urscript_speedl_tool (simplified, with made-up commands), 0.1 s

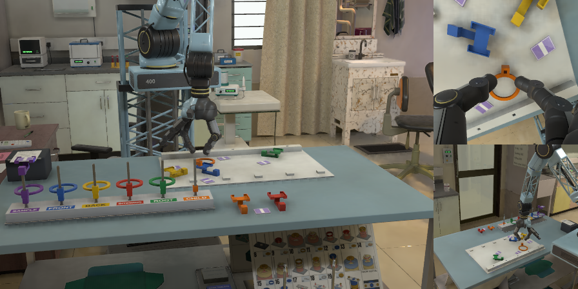R -63 453 1584, -3 100 1, -93 -3 36, 27, tips 0 -26 176, 30 125 156, 0 24 178, -30 125 157. Base. Camera 524, 0 27 96, 100 1 0

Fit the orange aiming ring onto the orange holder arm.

speedl(in_tool([0.001, 0.001, 0.072, 0.00, 0.00, 0.00]), a=5)
rq_move(209)
set_thumb([0.000, 0.000, 0.000])
set_index([0.000, 0.000, 0.000])
set_middle([0.000, 0.000, 0.000])
set_ring([0.000, 0.000, 0.000])
set_base([0.000, 0.000, 0.00])
